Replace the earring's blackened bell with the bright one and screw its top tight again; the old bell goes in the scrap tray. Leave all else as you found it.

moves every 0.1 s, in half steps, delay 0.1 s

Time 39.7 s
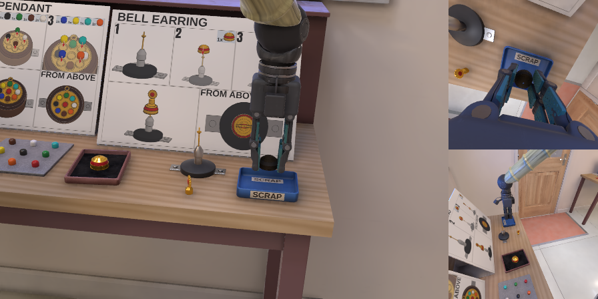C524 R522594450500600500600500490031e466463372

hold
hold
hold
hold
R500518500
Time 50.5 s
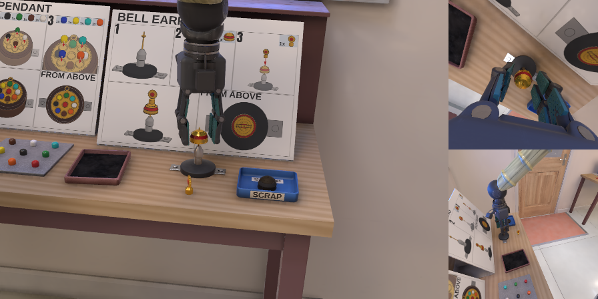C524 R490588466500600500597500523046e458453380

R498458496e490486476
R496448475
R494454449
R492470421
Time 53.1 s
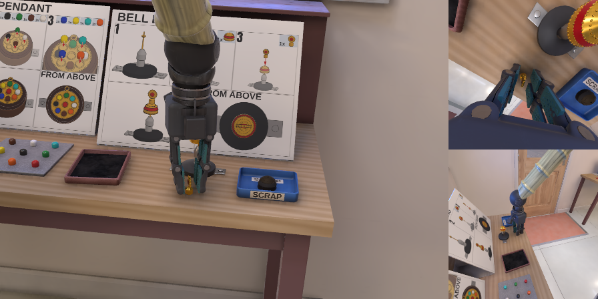C524 R487601443500600500597500523024e460453366

hold
R500500500
hold
hold
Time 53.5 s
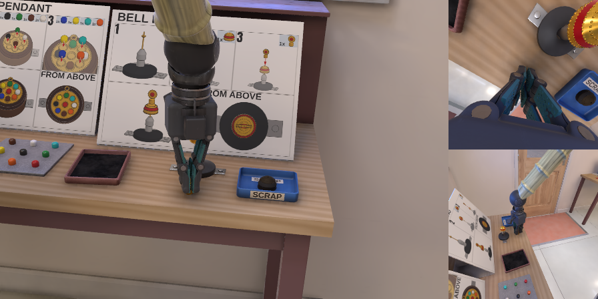C524 R487601443500600500597500523003e460453366

hold
R500478500
R500454500500494500500
R498432501500464500500
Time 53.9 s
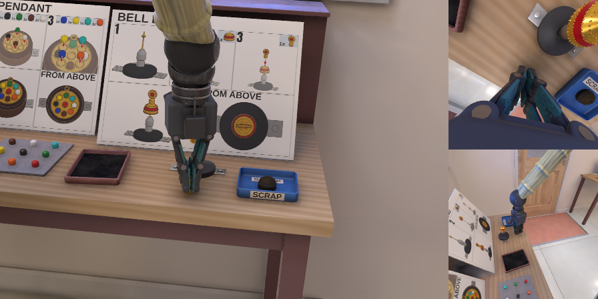C524 R487598443500600500597500524003e458451364

R496424502498432501500
R500422504498410501500e506516420
R501424511500398500500e513526425
R505440531500394500500e522534459
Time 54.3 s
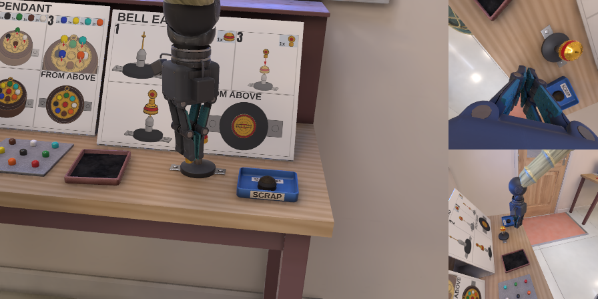C524 R487581443500600500571500570003e458453348

R507460557498394501500e531542499
R508484575498394501500e539548527
R508496579501400502500e541550539
R508504571500430500500e533540546
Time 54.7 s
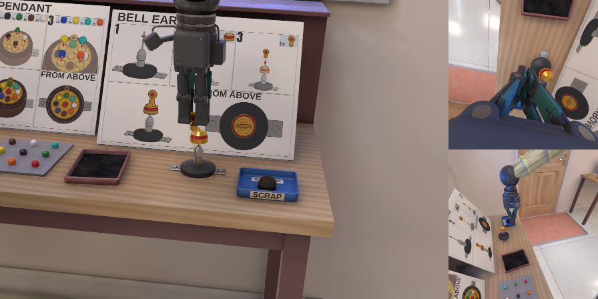C524 R488574456500600500499500600003e466463352

R506508558500462500500
R503514539
R501520520502496499500
R500518504
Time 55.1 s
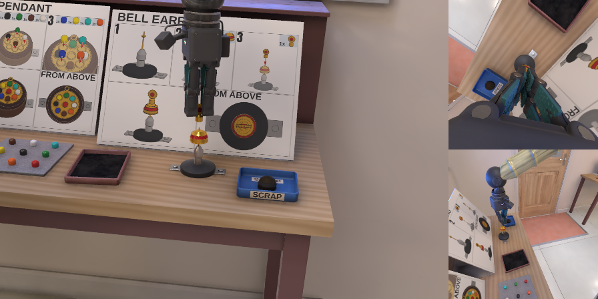C524 R490576466500600499474501596003e469467360

R500510500
R500506500
hold
R500504500
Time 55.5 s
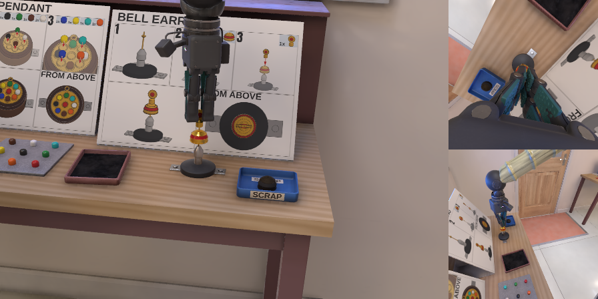C524 R490578467500600500473500596003e470468360

R499504498
R498504501
R498504501
hold
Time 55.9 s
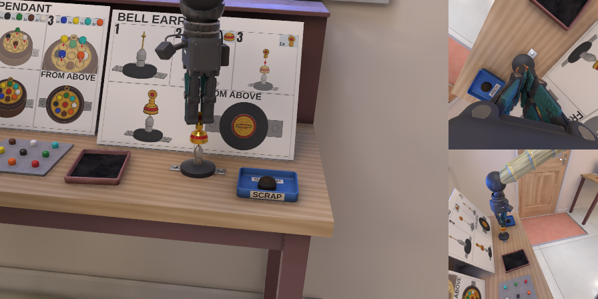C524 R490579466500600500474500596003e470468360

hold
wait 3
R498502501500546500500
R498502501500592500500e477464526
R498502501500610500500
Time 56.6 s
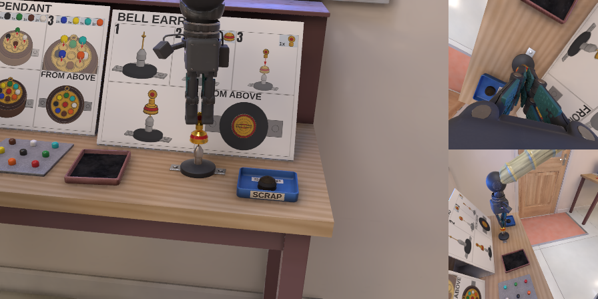C524 R490579466500600500507500600003e467464363

R500502500500610500500
R500502500500612500500e464452544
R500502500500616500500
R500502500498616501500
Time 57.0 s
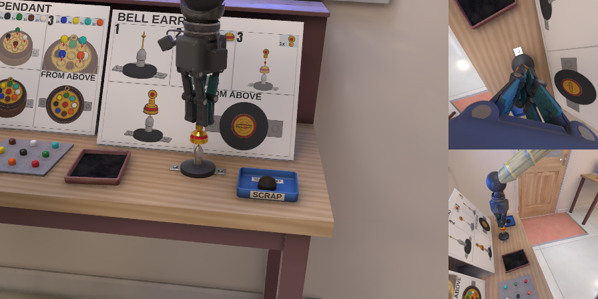C524 R490579467500600501580500560003e459453371

R499502498497614499500e453452556
R499502498497616499500
R499500498499616498500
R499500498497616499500
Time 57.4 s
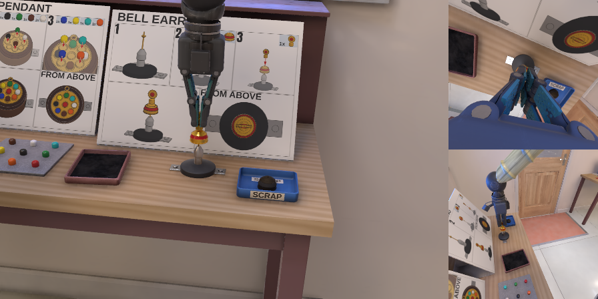C524 R490579467500600501597500477003e449443384

R499500498498614501500
R497500499498616501500e442470574
R497500499497612499500
R497500499497582499500
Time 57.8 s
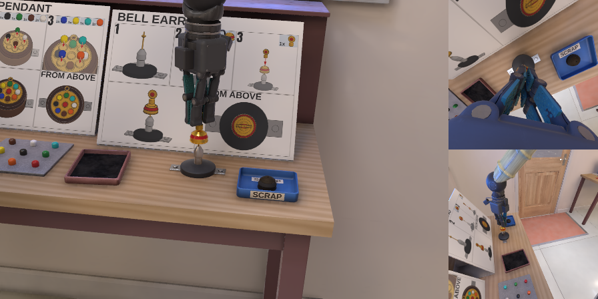C524 R490580467500600501545501411003e436437399

R497500499500542500524
R497500499500518500500
hold
R499498503498462501500
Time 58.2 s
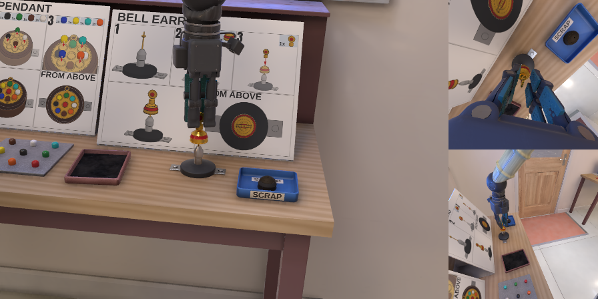C524 R490580466500600500525500403030e432436404

R501500502498412501500
R501502497500388500500e560524425
R499500498500382500500
R498500501500382500500
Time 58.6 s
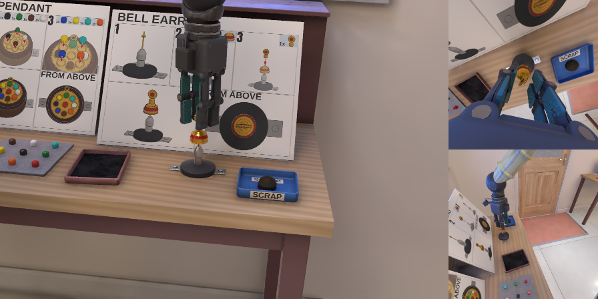C524 R490579466500600500585500448030e444440390

R499500503500384500500
R500502500500384500500e555546433
R500500500500382500500
R500500500500382500500
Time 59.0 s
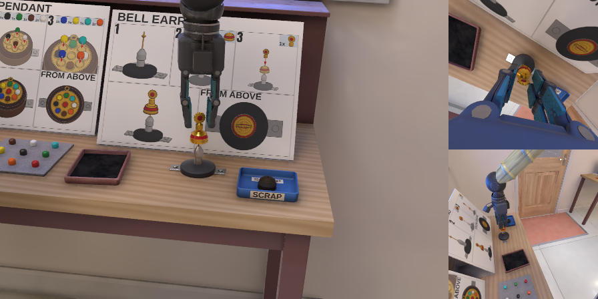C524 R490580466500600500594500534030e456450376

R500500500500384500500
R498502501498386501500e546554451
R498502501498388501500
R500502500500388500500
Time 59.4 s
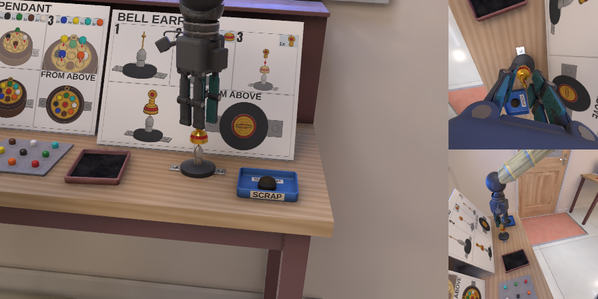C524 R490580466500600500534500594030e465461365

R498500501500388500470e531550464
R498500501500416500500
R500500500501460502500
R498500501500516500500
